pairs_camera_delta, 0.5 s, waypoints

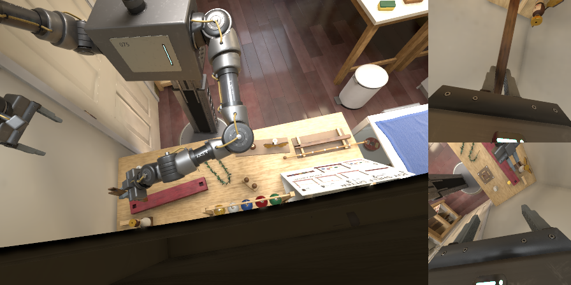R -467 -20 567, 14 37 92, -20 92 -34, 92. L -360 200 793, -75 46 47, 28 87 -40, 19. Base. Camera 1104, -14 -37 -92

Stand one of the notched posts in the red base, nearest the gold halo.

R: position x=+0 y=+0 z=+0 | L: position x=-94 y=+46 z=+55 rotation rx=-0.1 ry=-0.1 rz=-0.5 grip=-18 | base forward=+0 left=+0 turn_left=+0.0
